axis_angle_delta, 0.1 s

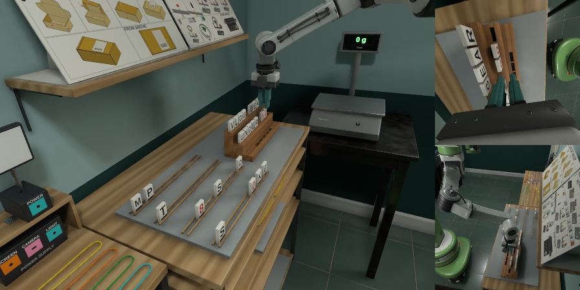R 724 -381 150, 0 0 -100, -99 12 0, 13. Base. Camera 511 656 520, 33 -83 -46, -94 -35 -4

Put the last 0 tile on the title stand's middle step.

position: -0.8 5.5 -0.1; rotation: 0.98 0.17 -0.05 0.2; gripper: 2.1
base: 0.0 0.0 0.0
